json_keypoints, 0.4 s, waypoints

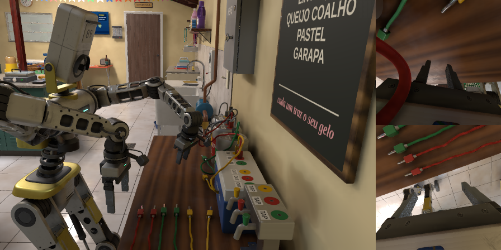R 344 -290 102, 0 0 -100, 0 -100 0, 110. L 479 124 59, -23 26 -94, -50 -86 -12, 38. Base. Camera 619 -1019 553, -10 95 -28, 99 11 2
{"right": {"points": [343.8, -290.4, 221.9, 343.9, -225.4, 101.9, 343.9, -355.4, 101.9]}, "left": {"points": [507.2, 92.0, 171.3, 465.0, 98.8, 55.5, 493.8, 148.3, 62.3]}, "base": [0.0, 0.0, 0.000]}

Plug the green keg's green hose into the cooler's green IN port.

{"right": {"points": [343.8, -290.4, 221.9, 343.8, -225.4, 101.9, 343.8, -355.4, 101.9]}, "left": {"points": [525.0, 172.7, 209.1, 517.0, 211.2, 92.1, 557.4, 245.4, 114.8]}, "base": [0.0, -0.1, 0.000]}
